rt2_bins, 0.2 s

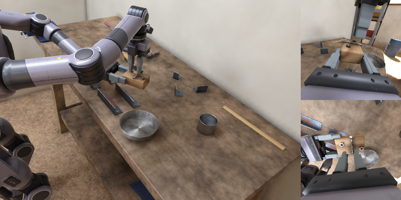R 545 -281 184, 0 -2 -100, 56 -83 2, 23. L 538 -239 122, 49 -87 -1, -87 -49 -1, 61. Camera 55 -984 715, 50 60 -62, 81 -58 9

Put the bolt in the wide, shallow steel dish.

0 127 129 128 132 129 110 193 128 128 128 128 128 128 116
